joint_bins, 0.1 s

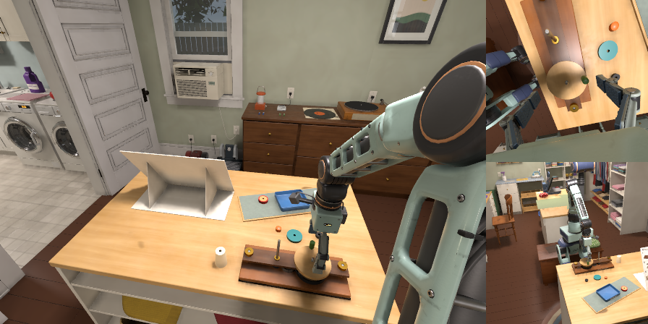R joints 35 20 24 117 -11 45 -82, 433 -99 120, 0 1 -100, 98 -21 0, 126. Torso joints 385. Base. Camera 10 131 684, 85 -4 -52, -4 -100 0

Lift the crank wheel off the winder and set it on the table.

127 130 127 129 127 125 129 233 128 128 128 128
